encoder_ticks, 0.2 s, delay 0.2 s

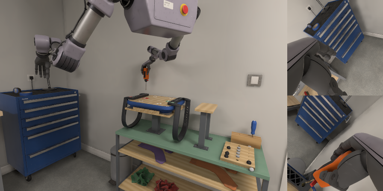R joints 47 20 58 35 -75 -43, 686 -407 1217, 6 -7 -100, 86 51 2, 32, tips 30 25 123, 23 74 126, 5 70 125, -12 64 120, -32 66 109. L joints 24 24 90 24 -77 0, 592 424 1201, 0 0 -100, -100 0 0, 96, tips 15 12 123, 26 -105 124, 5 -106 125, -16 -106 122, -40 -102 103. Torso joints 748. Base. Camera -578 481 1263, 81 -56 -17, -56 -83 2
2584,2271,2712,2448,1199,1563,32,30,25,123,23,74,126,5,70,125,-12,64,120,-32,66,109,2319,2325,3074,2325,1173,2050,96,15,12,123,26,-105,124,5,-106,125,-16,-106,122,-40,-102,103,748,0,0,2048

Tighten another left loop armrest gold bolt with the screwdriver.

2478,2216,2926,2363,1150,1707,17,24,68,102,20,44,116,4,58,120,-12,61,119,-32,66,109,2319,2324,3074,2323,1173,2050,96,15,12,123,26,-105,124,5,-106,125,-16,-106,122,-40,-102,103,748,0,0,2048
